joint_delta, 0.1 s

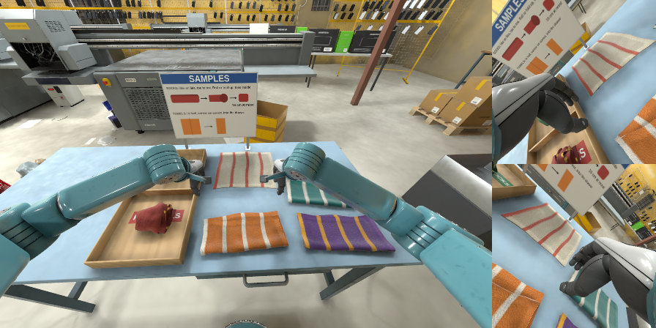R joints 59 28 -58 111 28 -94 60, 516 -111 952, 0 0 -100, 100 0 0, 40, tips 15 19 125, 21 74 126, 4 74 125. L joints 63 40 -64 115 35 -87 64, 511 159 952, 0 0 -100, -100 0 0, 41, tips 15 -19 124, 21 -75 126, 4 -75 125. Torso joints 321. Base. Head 0 42. Camera 147 0 1383, 74 0 -67, 0 -100 0

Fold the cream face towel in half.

R504489498459489531486501t500500500i500500500m500500500 L504475495453488521486501t500500500i500500500m500500500 B500500500 E501499
